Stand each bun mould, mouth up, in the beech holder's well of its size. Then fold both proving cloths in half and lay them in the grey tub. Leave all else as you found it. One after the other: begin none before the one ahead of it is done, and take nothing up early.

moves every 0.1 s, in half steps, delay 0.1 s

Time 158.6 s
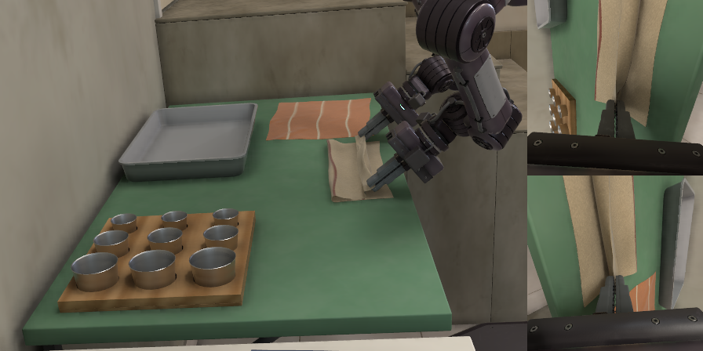C521 R544637645422562504438421503002e593561709 L539637569422562504562578496002e566552509

R507494500500500500522e514504505 L506492499500500500522e511504488
R508492499e512504504 L508492499e512506491
R511492498500500500519e515506504 L510490500500500500506e512506494
R516490499e516506502 L517490501e512510494
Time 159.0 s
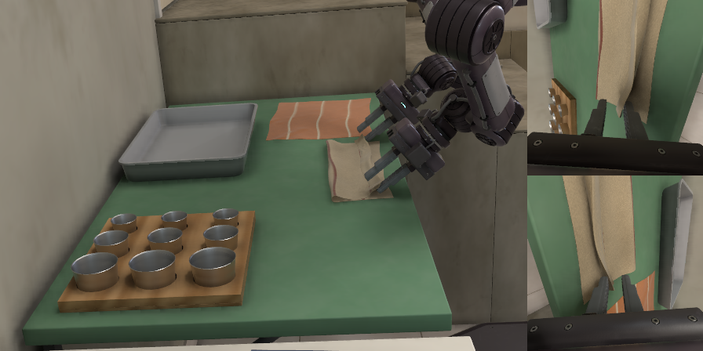C521 R545636645422562504438422504030e596562710 L540636569422563504562578497030e569553507

R520490500e519508502 L523490500e518514493
R523490500e519508502 L526490502e538524483
R527492498e518510499 L526492499e560530470
R527492498e520510497 L527492498e567530468
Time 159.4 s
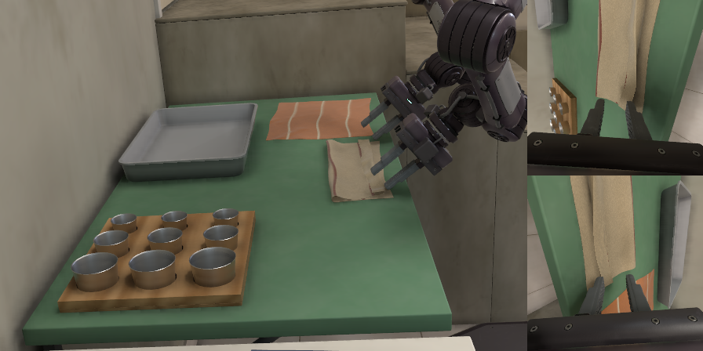C521 R550634645422562504438422504030e601564711 L545634569422563504563578497030e577558503

R527490498e521510499 L527492498e565524474
R527492498e526510499 L527492498e559520479
R525494497e527512501 L524492498e553516483
R521494499e530510500 L521492499e545512487
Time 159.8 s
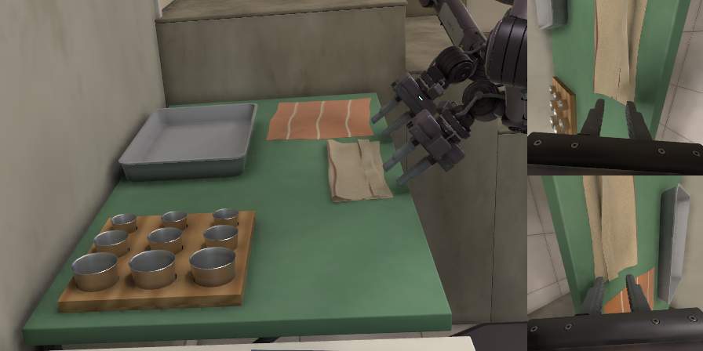C521 R555632644422562504438422503030e606566710 L550632568422563504563578497030e591563498

R518494499e532508501 L520494500e534510491
R516496499e524506501 L516496499e525506494
R510496500e517504501 L508498499e516504495
L506498499
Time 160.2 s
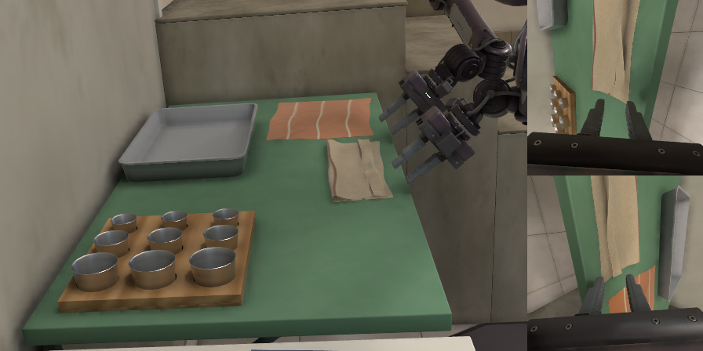C521 R559631644422562504438422504030e612567711 L554631568422563504563578497030e597565497

hold
hold
R503500500
hold
R501500498501500496500 L499500502500500497500
